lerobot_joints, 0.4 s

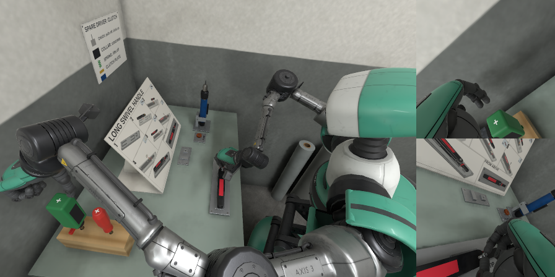R joints 123 10 -109 114 65 -98 121, 467 12 44, 4 -16 -99, 94 -34 9, 0, tips 18 35 106, 19 56 108, 7 44 68, -10 41 61, -21 40 55. L joints 124 50 -83 55 71 -78 25, 709 449 266, 1 0 -100, -93 -36 -1, 58, tips 15 -11 124, 24 -83 125, 6 -83 125, -10 -40 66, -22 -39 59. Torso joints 116. Base. Camera 327 508 661, 30 -68 -67, -87 -48 9
{"right_j1.pos": 122.8, "right_j2.pos": 10.0, "right_j3.pos": -109.1, "right_j4.pos": 114.0, "right_j5.pos": 65.1, "right_j6.pos": -98.3, "right_j7.pos": 121.3, "right_grip.pos": 0, "right_thumb_x.pos": 17.8, "right_thumb_y.pos": 35.2, "right_thumb_z.pos": 106.1, "right_index_x.pos": 18.6, "right_index_y.pos": 55.6, "right_index_z.pos": 107.7, "right_middle_x.pos": 6.6, "right_middle_y.pos": 43.6, "right_middle_z.pos": 68.2, "right_ring_x.pos": -9.7, "right_ring_y.pos": 40.8, "right_ring_z.pos": 60.5, "right_little_x.pos": -21.1, "right_little_y.pos": 40.3, "right_little_z.pos": 54.7, "left_j1.pos": 124.0, "left_j2.pos": 49.9, "left_j3.pos": -82.7, "left_j4.pos": 55.4, "left_j5.pos": 71.4, "left_j6.pos": -77.9, "left_j7.pos": 25.5, "left_grip.pos": 60, "left_thumb_x.pos": 15.3, "left_thumb_y.pos": -10.5, "left_thumb_z.pos": 124.1, "left_index_x.pos": 23.9, "left_index_y.pos": -83.1, "left_index_z.pos": 125.3, "left_middle_x.pos": 6.4, "left_middle_y.pos": -83.4, "left_middle_z.pos": 125.3, "left_ring_x.pos": -9.8, "left_ring_y.pos": -39.9, "left_ring_z.pos": 66.0, "left_little_x.pos": -21.5, "left_little_y.pos": -39.0, "left_little_z.pos": 59.5, "t1.pos": 115.9, "forward.pos": 0.0, "left.pos": 0.0, "turn_left.pos": 0.0}

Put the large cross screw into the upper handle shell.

{"right_j1.pos": 122.6, "right_j2.pos": 10.6, "right_j3.pos": -109.5, "right_j4.pos": 114.2, "right_j5.pos": 64.7, "right_j6.pos": -98.0, "right_j7.pos": 121.1, "right_grip.pos": 0, "right_thumb_x.pos": 18.1, "right_thumb_y.pos": 36.9, "right_thumb_z.pos": 105.3, "right_index_x.pos": 19.0, "right_index_y.pos": 54.7, "right_index_z.pos": 107.2, "right_middle_x.pos": 6.6, "right_middle_y.pos": 43.6, "right_middle_z.pos": 68.1, "right_ring_x.pos": -9.9, "right_ring_y.pos": 41.1, "right_ring_z.pos": 61.1, "right_little_x.pos": -21.5, "right_little_y.pos": 40.3, "right_little_z.pos": 55.5, "left_j1.pos": 124.0, "left_j2.pos": 49.9, "left_j3.pos": -82.7, "left_j4.pos": 55.4, "left_j5.pos": 71.4, "left_j6.pos": -77.9, "left_j7.pos": 25.4, "left_grip.pos": 60, "left_thumb_x.pos": 15.4, "left_thumb_y.pos": -10.8, "left_thumb_z.pos": 124.1, "left_index_x.pos": 23.2, "left_index_y.pos": -83.0, "left_index_z.pos": 125.2, "left_middle_x.pos": 6.3, "left_middle_y.pos": -82.7, "left_middle_z.pos": 125.2, "left_ring_x.pos": -9.8, "left_ring_y.pos": -39.8, "left_ring_z.pos": 66.4, "left_little_x.pos": -21.1, "left_little_y.pos": -39.1, "left_little_z.pos": 59.4, "t1.pos": 115.9, "forward.pos": 0.0, "left.pos": 0.0, "turn_left.pos": 0.0}
